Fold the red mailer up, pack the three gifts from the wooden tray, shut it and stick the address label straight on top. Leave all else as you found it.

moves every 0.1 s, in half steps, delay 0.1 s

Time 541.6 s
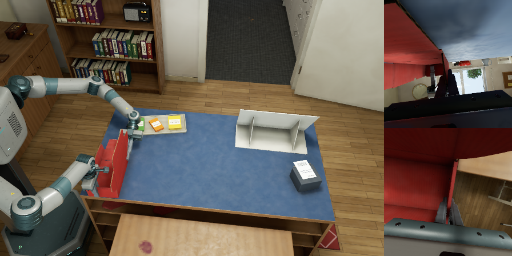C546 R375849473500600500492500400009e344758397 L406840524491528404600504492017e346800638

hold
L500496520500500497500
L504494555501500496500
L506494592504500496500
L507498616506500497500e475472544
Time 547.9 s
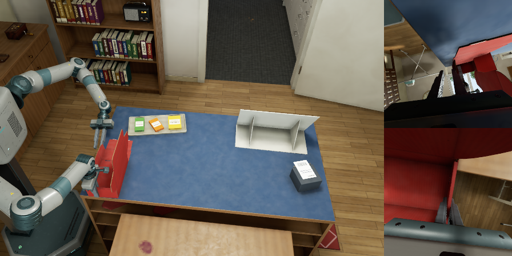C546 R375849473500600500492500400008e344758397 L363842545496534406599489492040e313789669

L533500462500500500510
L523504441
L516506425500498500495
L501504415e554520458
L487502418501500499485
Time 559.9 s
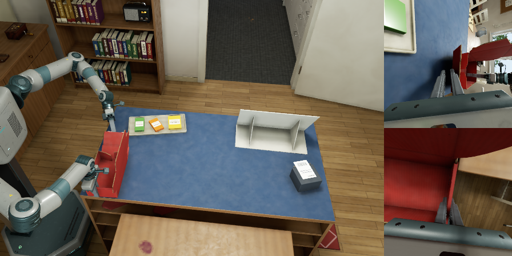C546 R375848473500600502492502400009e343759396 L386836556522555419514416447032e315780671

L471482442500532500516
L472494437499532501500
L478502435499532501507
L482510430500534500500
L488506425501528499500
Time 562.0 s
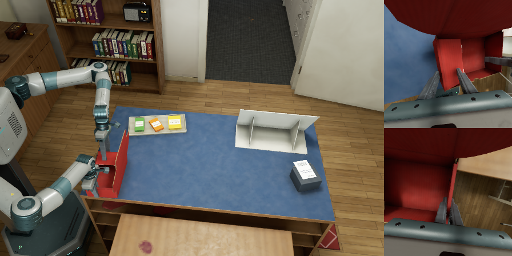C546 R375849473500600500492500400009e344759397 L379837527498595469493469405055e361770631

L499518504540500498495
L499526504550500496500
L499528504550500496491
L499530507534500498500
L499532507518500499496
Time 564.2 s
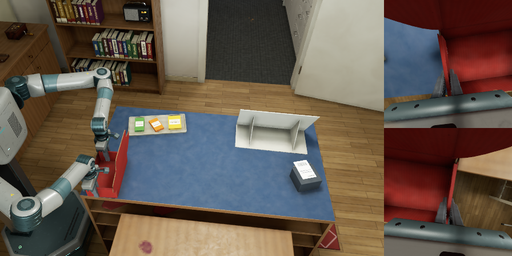C546 R375849473500600501492501400009e343759397 L379847531500600499493499400013e368769615

L499496499
hold
hold
hold
hold
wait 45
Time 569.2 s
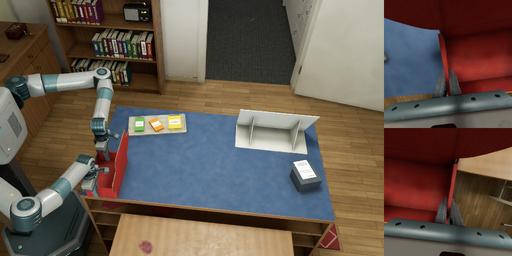C546 R375849473500600501492501400009e343759397 L379847531500600501492501400009e368768615

L497504500
L497510500
L497516500e500506497
L497518500
L497518500
hold
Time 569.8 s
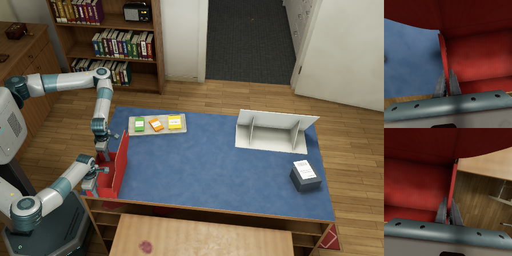C546 R375849473500600500492500400009e344759397 L379848531500600500492500400009e368768615

L497512500
R503498503 L500508503
R513498510 L511506509
R525498520500502500500 L527506519
R541498533500504500500 L546506530500502500500
R550496543 L559506540500504500500
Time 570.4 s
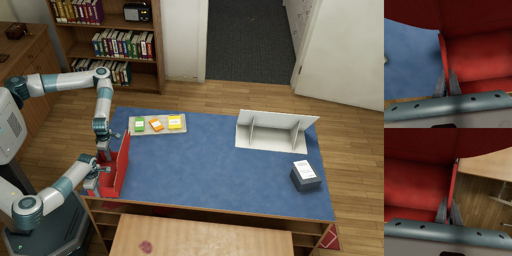C546 R378849474500600500492500400009e345759399 L382848533500600500492500400009e368768616

R557496547501504499500 L566504545500504500500
R557496547501504499500 L566504545500504500500
R552498542501506499500 L559504540
R542498534501504499515e522502546 L548504532500502500515
R527498522e514498528 L529504522
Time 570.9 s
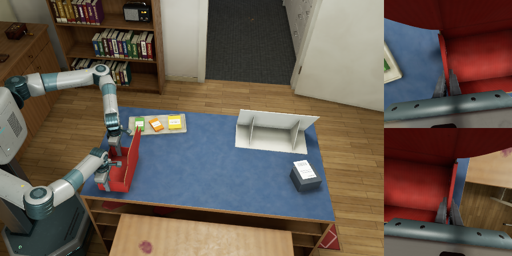C546 R389849483500600500488500401014e351760409 L395848541500600500489500401009e366767620

hold
hold
R499490499 L500490500
R499458499 L499458499
R499422499 L499422499
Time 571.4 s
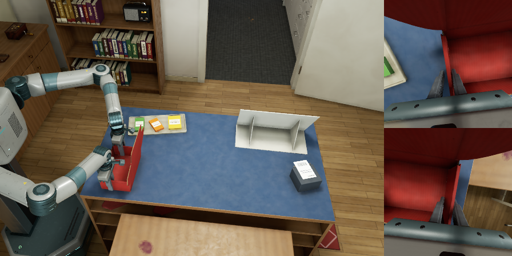C546 R392848485500600500488500401024e352759413 L398848543500600500489500401024e366767621

R497394500 L499392501
R496390499 L496390501
R496420499 L497420500
hold
R499488499499500501500 L499488499
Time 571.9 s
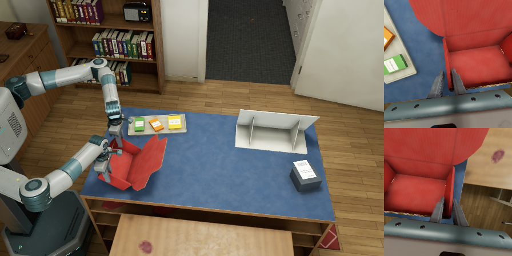C546 R392829485501600500488500401024e351748411 L398829543500600500489500401024e366757622

hold
L497498500
Le503496497
hold
hold
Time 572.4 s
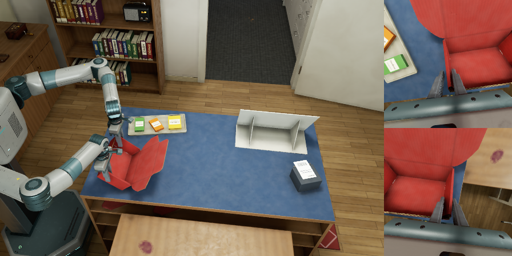C546 R392828485500600500488500401024e351748411 L398829543500600500489500401024e366757622

hold
R489506500 L493506501
R482516501500498500500 L484514501
R477524500 L480522503
R480528500 L482524501
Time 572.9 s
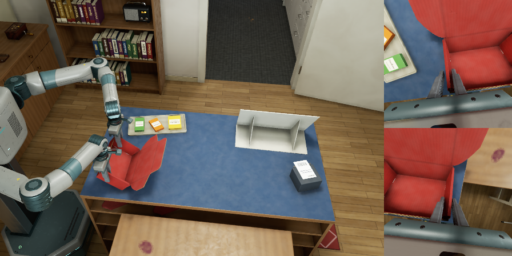C546 R390831486500600500488500401024e351749411 L397831544500600500489500401024e366758623

R490532498 L490530501
R501536499 L500534500
R511538497 L513540499
R520540497 L520540497
R521536496 L520538497
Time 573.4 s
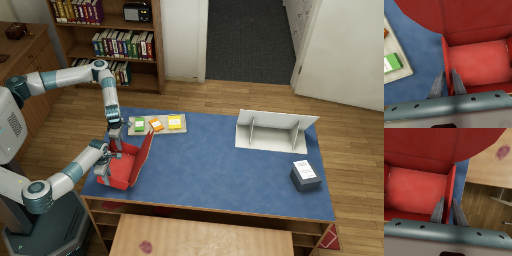C546 R390838485500600500489500401024e352753411 L397838544500600500489500401024e366761623

R518534496 L517534497
R510526496 L510526499
R504520499 L506518500
L500510500
hold
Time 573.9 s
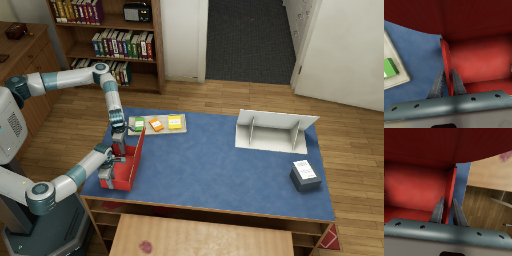C546 R393844485500600500489500401024e352758413 L400844543500600500489500401024e366765621

hold
R497498497500500500495 L497498500500500500495
hold
R497498497500500500495 L499498501500500500495
R497498500500500500495
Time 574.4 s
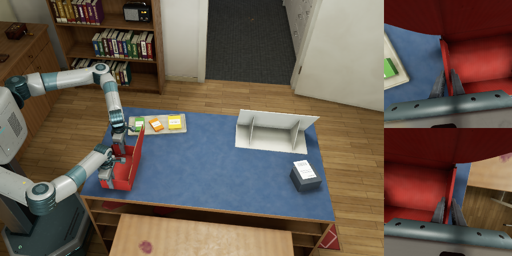C546 R393845485500600500489500401017e352758412 L400845543500600499489499401014e366765621

R497498500500500500495 L499498501500500500495
R499498499500500500495
L499498501501500499497
R499498499499500499497
hold
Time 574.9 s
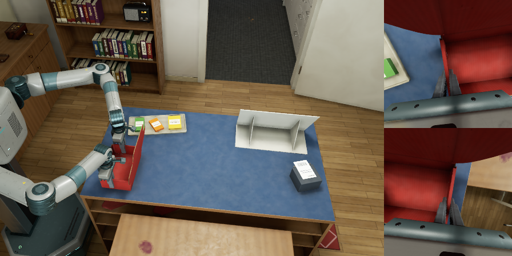C546 R393845485500600500489500401009e352758412 L400845543500600500489500401009e366765621

L497498500500500500500
R497498500500500500500
R497498500500500500497
hold
hold
R497502500 L499502499
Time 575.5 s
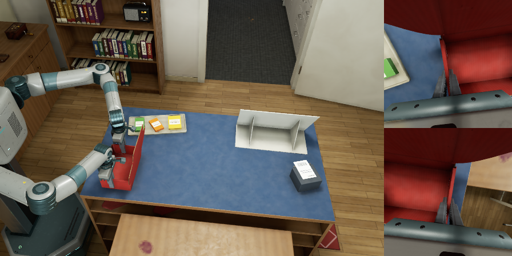C546 R393845485500600500489500401008e353758413 L400845543500600500489500401009e366765621

R497508500 L499508499
R497514500 L499514499
R497522500 L499522499
R499528499 L499528499
R499532499 L499532499
R499536499e501518504 L499536499
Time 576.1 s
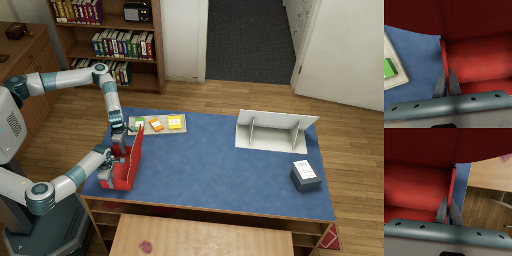C546 R393846485502600500488500401009e352759413 L400846543502600500489500401009e366766621

R499542499e503518506 L499542499e501516493
R499542499501500504505
hold
hold
L499524499
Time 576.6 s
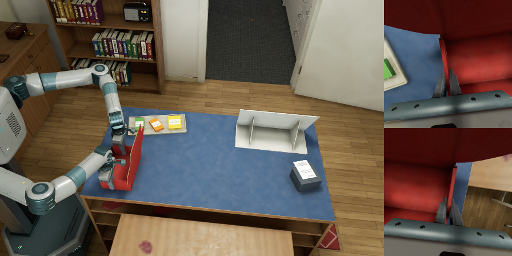C546 R393849485500600500488500401009e353760414 L400848543501600500488500401009e366767620

hold
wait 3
R499508499500500500507
R499500499500500500510
R499498499500500500506
R500490500500500497500
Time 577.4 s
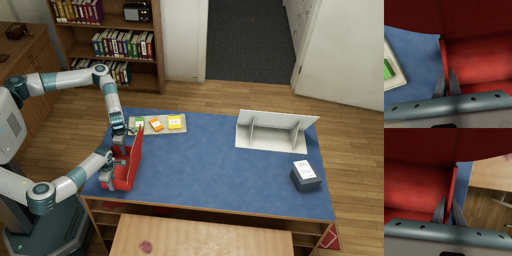C546 R393850485500600500488500401019e353760413 L400849543501600500488500401009e366767620

R499490499499500484500
R499490499496500470500
R499490499495500458500
R499490499495500452500
R499492499495500452500
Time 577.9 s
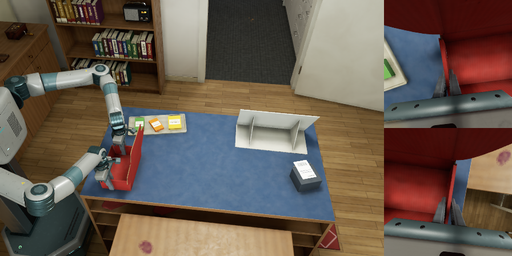C546 R393848485518598498488500401015e351758410 L400849543501600500488500401009e366767620

R499492499495500455500
R500494500498500469500
hold
hold
hold
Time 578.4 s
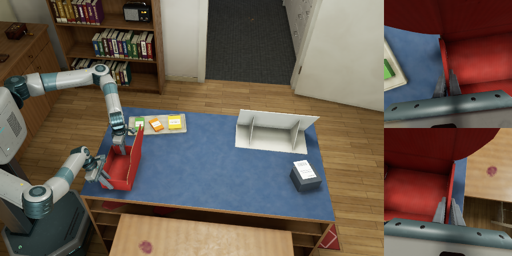C546 R393846485542591496488501401015e351758409 L400849543501600500488500401009e366767620

hold
hold
R499500499500500500497
hold
R500500497499500501497
hold
